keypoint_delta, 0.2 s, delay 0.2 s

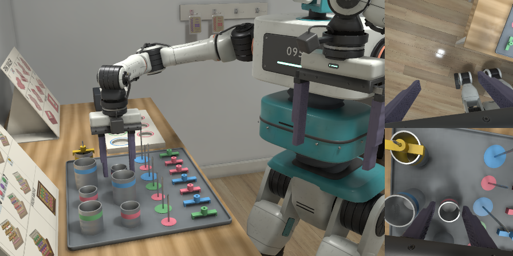R -203 510 1042, 0 100 0, 96 0 28, 60. L 243 295 682, 0 100 0, -65 0 76, 128. Base. Camera 1351, 0 35 94, 100 1 0

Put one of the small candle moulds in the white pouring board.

R500500500525500508475499493 L500500500 B500500500
